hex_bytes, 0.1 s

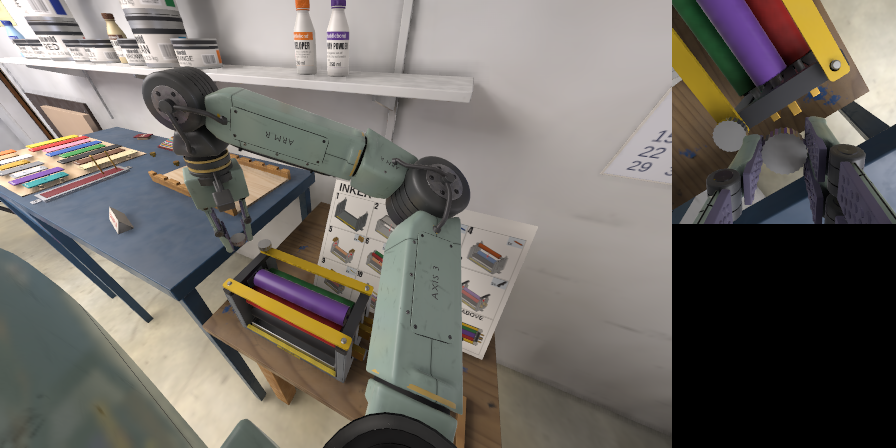R -200 307 336, -1 100 1, -86 0 -51, 28. Base. Head 32 39. Camera 1355, 0 64 77, 100 0 0

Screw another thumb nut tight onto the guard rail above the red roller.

87689181680F7FF60FFFF800800800800800
